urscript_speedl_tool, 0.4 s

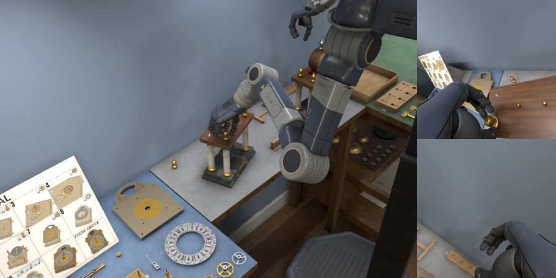R 300 755 1506, 0 100 1, -68 -1 73, 28, tips 15 25 125, 24 68 125, 6 68 125, -10 40 66, -21 39 59. L -3 850 1062, 0 100 1, 100 0 -1, 21, tips 15 -29 125, 24 -65 126, 6 -65 126, -10 -40 66, -21 -39 60. Base. Camera 1889, -4 63 77, 100 7 0

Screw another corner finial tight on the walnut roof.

speedl(in_tool([0.000, 0.000, 0.000, 0.00, 0.00, 0.00]), a=5) # right
rq_move(181) # right
set_thumb([0.000, 0.000, 0.000]) # right
set_index([0.000, 0.000, 0.000]) # right
set_middle([0.000, 0.000, 0.000]) # right
set_ring([0.000, 0.000, 0.000]) # right
set_little([0.000, 0.000, 0.000]) # right
speedl(in_tool([0.000, 0.003, 0.002, 0.00, 0.00, 0.16]), a=5) # left
rq_move(222) # left
set_thumb([0.000, -0.013, -0.003]) # left
set_index([0.000, 0.007, -0.003]) # left
set_middle([0.000, 0.006, -0.003]) # left
set_ring([0.000, 0.000, 0.000]) # left
set_little([-0.001, -0.002, 0.000]) # left
set_base([0.000, 0.000, 0.000])
